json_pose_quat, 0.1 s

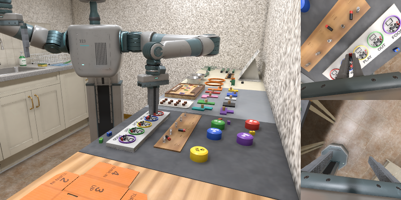R 441 -279 316, 0 0 -100, 0 -100 0, 128. L 497 333 74, -1 0 -100, 51 -86 0, 11. Base. Camera 1416 322 387, -96 0 -27, 0 100 0
{"right": {"position": [0.441, -0.279, 0.316], "rotation": [0.000, -1.000, 0.000, 0.001], "gripper": 0.128}, "left": {"position": [0.497, 0.333, 0.074], "rotation": [0.001, -0.964, -0.266, 0.003], "gripper": 0.011}, "base": [0.000, 0.000, 0.000]}

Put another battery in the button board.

{"right": {"rotation": [0.001, -1.000, 0.000, 0.000]}, "left": {"position": [0.502, 0.312, 0.075], "rotation": [0.001, -0.998, -0.068, 0.003], "gripper": 0.000}}
